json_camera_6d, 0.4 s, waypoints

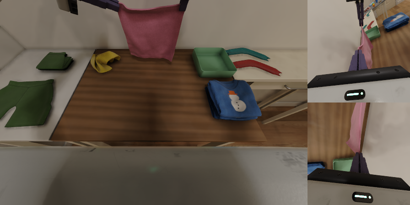R 108 -357 376, 0 6 100, 1 -100 6, 3. L -142 -360 380, 85 -8 52, 14 99 -8, 3. Base. Head 0 58. Camera 422, 0 -53 -85
{"right": {"position": [0.108, -0.357, 0.376], "rotation": [-1.000, -0.007, 0.004, 0.007, -0.998, 0.062], "gripper": 0.003}, "left": {"position": [-0.142, -0.360, 0.380], "rotation": [0.503, -0.137, -0.853, 0.137, 0.987, -0.078], "gripper": 0.003}, "base": [0.000, 0.000, 0.000], "head": [0.002, 1.018]}

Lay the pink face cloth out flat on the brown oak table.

{"right": {"position": [0.107, -0.230, 0.407], "rotation": [-1.000, -0.008, 0.004, 0.008, -0.997, 0.076], "gripper": 0.001}, "left": {"position": [-0.144, -0.235, 0.411], "rotation": [0.439, 0.292, -0.850, -0.197, 0.954, 0.226], "gripper": 0.000}, "base": [0.000, 0.000, 0.000], "head": [0.002, 1.018]}
